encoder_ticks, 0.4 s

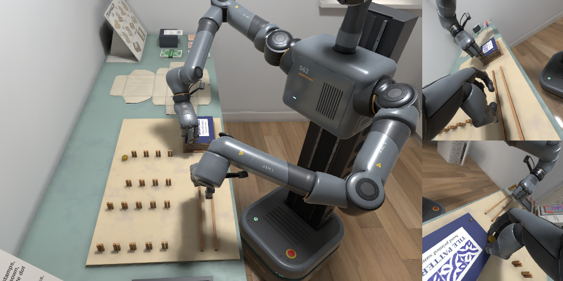R joints 67 106 -85 129 124 -38 -54, 429 -278 73, 0 0 -100, 33 94 0, 18, tips 16 30 123, 25 65 125, 6 64 125, -13 42 59. L joints 60 32 -52 87 97 -78 -53, 537 -36 79, -2 0 -100, 36 93 -1, 12, tips 17 -26 107, 26 -67 109, 6 -44 74, -13 -40 67. Torso joints 557. Base. Camera 924 459 814, -48 -59 -65, -80 60 3
2812,3251,1083,3519,3461,1615,1436,18,16,30,123,25,65,125,6,64,125,-13,42,59,2734,2407,1460,3038,3149,1161,1443,12,17,-26,107,26,-67,109,6,-44,74,-13,-40,67,557,0,0,2048

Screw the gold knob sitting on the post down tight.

2861,3074,1102,3328,3571,1249,965,25,16,26,123,25,66,124,6,68,124,-13,41,58,2733,2408,1459,3039,3148,1162,1443,12,17,-26,107,25,-67,109,6,-44,75,-13,-40,66,558,0,0,2048
